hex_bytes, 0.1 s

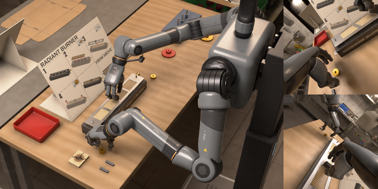R -110 1357 1446, 0 100 0, -49 0 -87, 29, tips 16 23 124, 26 70 125, 6 69 124, -13 42 60. L -162 1409 1197, 0 100 1, 89 1 -46, 60, tips 17 -8 124, 27 -85 125, 6 -85 125, -13 -40 67. Camera 2277, 0 69 73, 100 0 0

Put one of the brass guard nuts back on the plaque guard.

8177497D78007FE81C9C18008008008008008008008008008017F9816800800800800800800604800800800800800800800800800800800800
